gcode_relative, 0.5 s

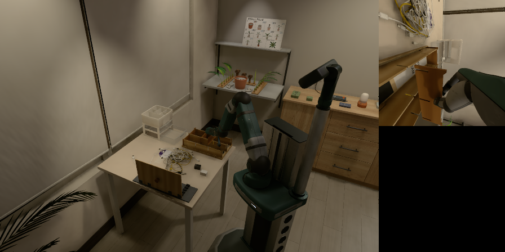R -54 -598 142, -60 -48 -64, 57 -82 9, 0, tips 16 39 124, 16 53 125, 6 45 63. Base. Camera 843 745 1151, -40 -76 -51, -89 46 0

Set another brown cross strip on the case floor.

G91 G1 X3.4 Y1.0 Z-8.6 A0.5 B-0.1 C0.4 S0.4
